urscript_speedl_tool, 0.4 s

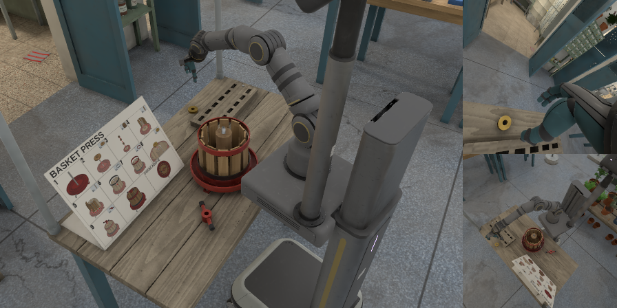R -158 919 1369, 1 100 -3, -42 3 91, 58, tips 12 4 104, 18 75 105, 4 75 105. Base. Camera 1108, 0 70 71, 100 0 0

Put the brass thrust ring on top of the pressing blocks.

speedl(in_tool([0.000, 0.017, 0.201, 0.00, 0.01, 0.09]), a=5)
rq_move(58)
set_thumb([0.000, 0.000, 0.000])
set_index([0.000, 0.000, 0.000])
set_middle([0.000, 0.000, 0.000])
set_base([0.000, 0.000, 0.000])
